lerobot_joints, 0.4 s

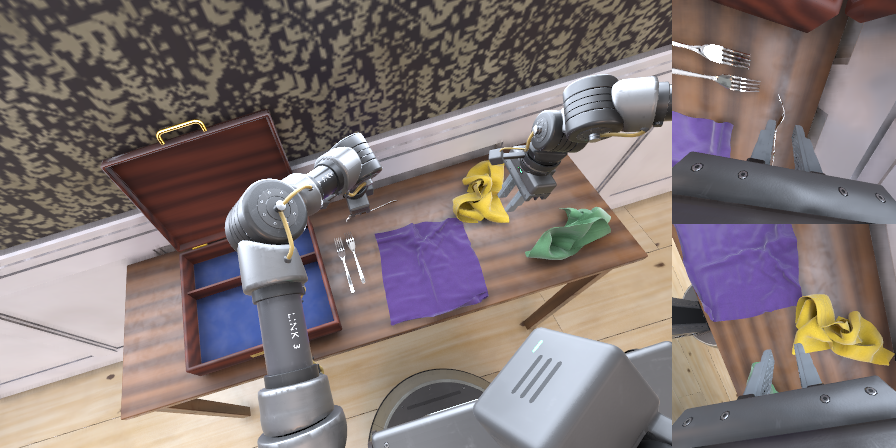R joints 122 40 -124 113 -57 21 79, 494 -249 137, 0 21 -98, 100 -9 -2, 30. L joints 108 1 -127 74 -56 15 75, 648 76 67, 21 0 -98, 98 -1 21, 24. Torso joints 609. Base. Camera 128 145 883, 51 -1 -86, -26 -95 -15
{"right_j1.pos": 122.1, "right_j2.pos": 40.0, "right_j3.pos": -124.0, "right_j4.pos": 113.3, "right_j5.pos": -57.2, "right_j6.pos": 21.1, "right_j7.pos": 78.6, "right_grip.pos": 27, "left_j1.pos": 107.8, "left_j2.pos": 1.0, "left_j3.pos": -126.7, "left_j4.pos": 73.8, "left_j5.pos": -55.8, "left_j6.pos": 15.0, "left_j7.pos": 75.0, "left_grip.pos": 22, "t1.pos": 608.8, "forward.pos": 0.0, "left.pos": 0.0, "turn_left.pos": 0.0}

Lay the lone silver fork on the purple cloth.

{"right_j1.pos": 122.1, "right_j2.pos": 40.0, "right_j3.pos": -123.9, "right_j4.pos": 113.3, "right_j5.pos": -57.2, "right_j6.pos": 21.1, "right_j7.pos": 78.7, "right_grip.pos": 27, "left_j1.pos": 107.0, "left_j2.pos": 1.1, "left_j3.pos": -126.8, "left_j4.pos": 73.6, "left_j5.pos": -55.2, "left_j6.pos": 14.1, "left_j7.pos": 74.9, "left_grip.pos": 22, "t1.pos": 608.7, "forward.pos": 0.0, "left.pos": 0.0, "turn_left.pos": 0.0}
